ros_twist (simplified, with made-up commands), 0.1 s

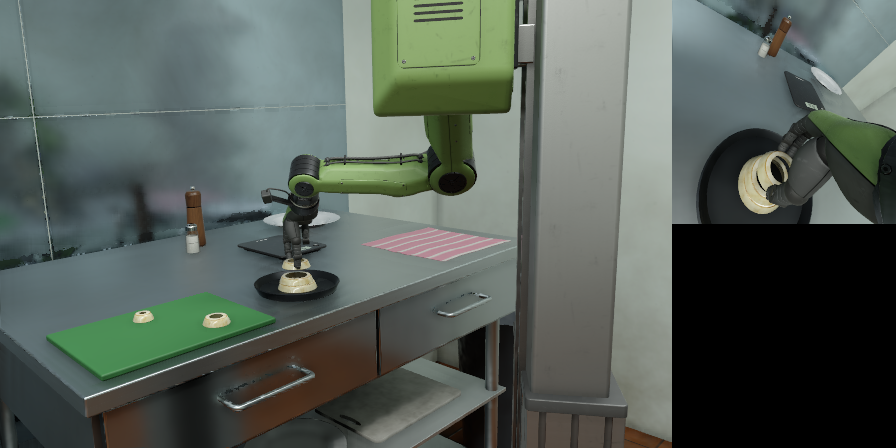R 392 -430 73, 0 0 -100, 43 -90 0, 48, tips 16 14 125, 24 77 125, 7 77 126, -10 41 60. Base. Camera 0 820 411, 23 -95 -20, -97 -22 -3

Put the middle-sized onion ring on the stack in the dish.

twist: {linear: {x: 0.010, y: -0.009, z: -0.050}, angular: {x: 0.00, y: 0.00, z: 0.26}}
gripper: {position: 0.033}
thumb: {thumb_x: 0.000, thumb_y: 0.000, thumb_z: 0.000}
index: {index_x: 0.000, index_y: 0.000, index_z: 0.000}
middle: {middle_x: 0.000, middle_y: 0.000, middle_z: 0.000}
ring: {ring_x: 0.000, ring_y: 0.000, ring_z: 0.000}
cmd_vel: {linear: {x: 0.000, y: 0.000}, angular: {z: 0.00}}
